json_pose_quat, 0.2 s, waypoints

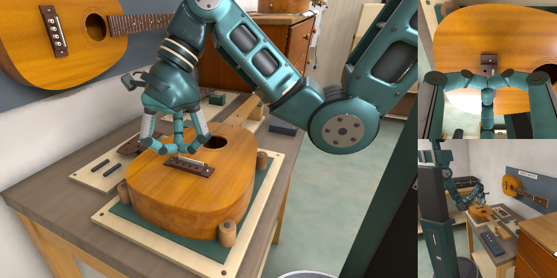R 405 -176 109, -1 0 -100, -96 -27 1, 4, tips 0 -10 135, 9 5 136, -9 5 136. Base. Camera 457 192 343, -25 -83 -50, -95 30 -2
{"arm": {"position": [0.405, -0.176, 0.109], "rotation": [0.002, 0.797, -0.604, -0.005], "gripper": 0.004, "thumb": [0.000, -0.010, 0.135], "index": [0.009, 0.005, 0.136], "middle": [-0.009, 0.005, 0.136]}, "base": [0.000, 0.000, 0.000]}

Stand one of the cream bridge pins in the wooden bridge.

{"arm": {"position": [0.410, -0.177, 0.107], "rotation": [0.000, 0.796, -0.605, -0.002], "gripper": 0.000, "thumb": [0.000, -0.008, 0.134], "index": [0.006, 0.003, 0.133], "middle": [-0.005, 0.003, 0.133]}}
